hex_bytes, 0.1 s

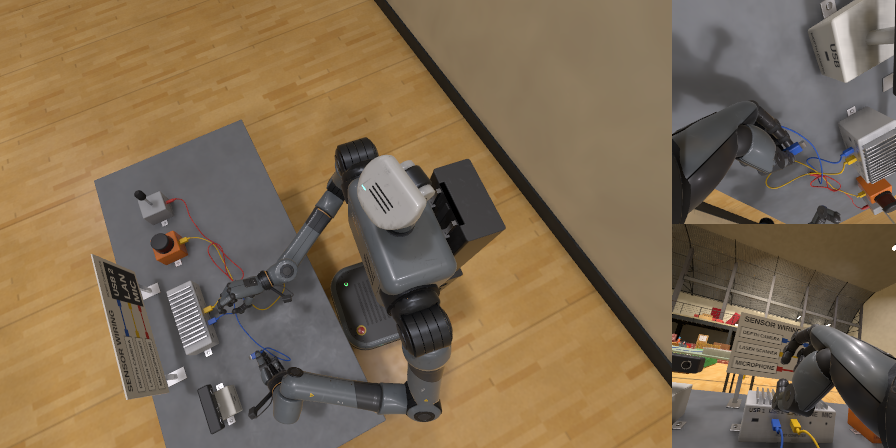R -378 1123 144, -61 49 -62, -65 -76 3, 12, tips 17 26 108, 26 65 109, 6 44 75, -13 40 67. L -282 1187 16, -58 20 79, -9 -98 19, 3, tips 17 -36 124, 24 -56 125, 6 -54 125, -14 -43 56. Base. Camera 1287, -3 93 36, 100 4 0

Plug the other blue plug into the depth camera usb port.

800800800800800800E0E8008008008008008008008008008008008008097B87A77E47E780CFFF800800800800800800800800800800800800800800800
